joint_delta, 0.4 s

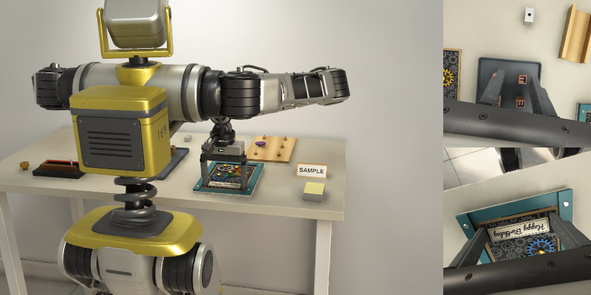R joints 83 40 -109 134 -110 77 -83, 270 -119 823, 0 0 -100, -1 100 0, 99. L joints 77 42 -82 108 60 -79 -120, 502 143 904, 41 -5 -91, -12 -99 0, 40. Torso joints 383. Base. Camera -914 -451 1387, 90 26 -35, 26 -96 -3

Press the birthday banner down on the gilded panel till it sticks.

R504500504504507504502500 B500500500
